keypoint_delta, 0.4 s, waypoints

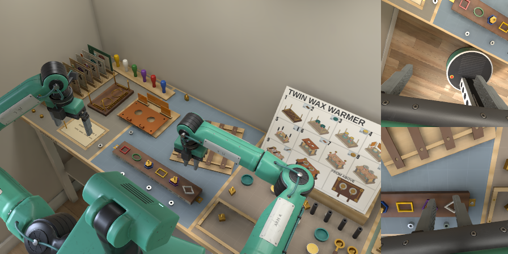R -10 1063 803, 0 100 1, 89 0 -46, 30. L -395 852 802, 1 100 0, 93 -1 -37, 110. Base. Camera 1166, -1 73 68, 100 1 0

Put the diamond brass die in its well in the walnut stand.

R646520450497500495501500503 L500500500500500500500500500 B500500500
